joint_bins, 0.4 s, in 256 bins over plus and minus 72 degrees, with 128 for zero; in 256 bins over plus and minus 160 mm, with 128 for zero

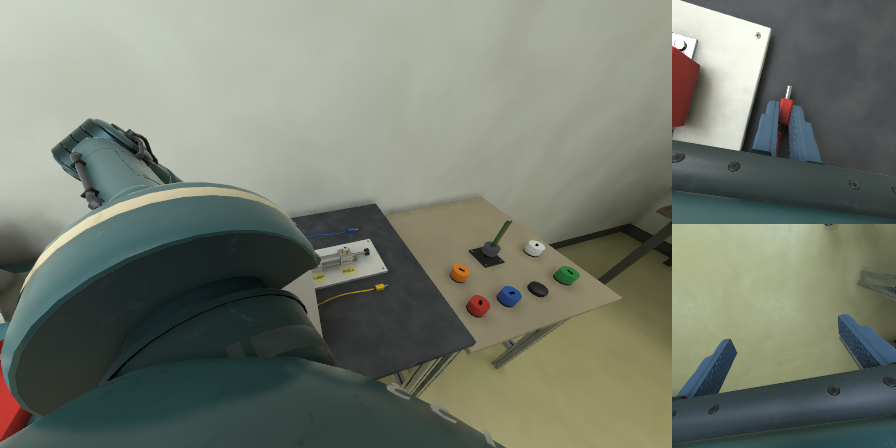R joints 109 -5 78 109 68 96 73, 275 -511 358, 0 0 -100, 0 100 0, 110. L joints 65 106 -128 79 -92 53 141, -18 699 17, -49 13 -86, 28 96 -1, 13. Torso joints 488. Base. Head 55 41. Camera 78 69 585, 44 62 -65, 82 -57 0

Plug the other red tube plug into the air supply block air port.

128 128 128 128 128 128 128 255 130 157 144 148 121 124 93 1 129 128 128 128 128 128
